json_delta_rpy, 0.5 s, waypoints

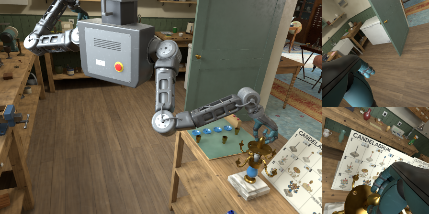R 23 -726 283, 0 1 -100, 27 -96 -1, 25, tips 14 27 123, 23 70 125, 5 65 123, -11 43 55. L 325 501 572, 0 0 -100, -100 0 0, 96, tips 15 12 123, 21 -106 124, 4 -106 125, -13 -107 122. Base. Camera -964 -666 861, 81 36 -46, 43 -90 6

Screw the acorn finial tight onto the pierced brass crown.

{"right": {"position": {"x": -1.5, "y": -0.5, "z": 0.8}, "rotation": {"roll": -0.2, "pitch": -0.6, "yaw": 47.4}, "grip": 0.10, "thumb": {"thumb_x": -0.9, "thumb_y": 4.0, "thumb_z": -1.0}, "index": {"index_x": 0.0, "index_y": -0.2, "index_z": 0.0}, "middle": {"middle_x": 0.2, "middle_y": -5.0, "middle_z": -2.9}, "ring": {"ring_x": 0.0, "ring_y": 0.0, "ring_z": -0.1}}, "left": {"position": {"x": 0.0, "y": -0.1, "z": 0.1}}}
